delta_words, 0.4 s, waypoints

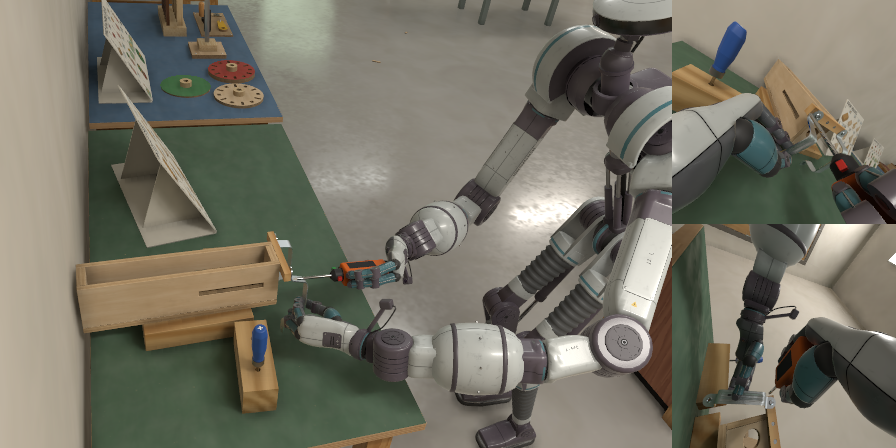R 153 930 1051, -93 11 -35, 25 -51 -82, 36, tips 9 31 152, 31 84 154, 8 91 155. L 52 997 1015, -35 29 89, 93 2 36, 2, tips 19 -43 152, 31 -64 154, 6 -67 154. Base. Camera 1888, 8 60 80, 99 -13 0

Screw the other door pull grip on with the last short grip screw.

R right 1 up 1 away 1 ccw 1 close 16t504520496i499490497m500492498 L right 2 up 4 tipaway 0 close 2t508479493i498516492m501510495 B501500500
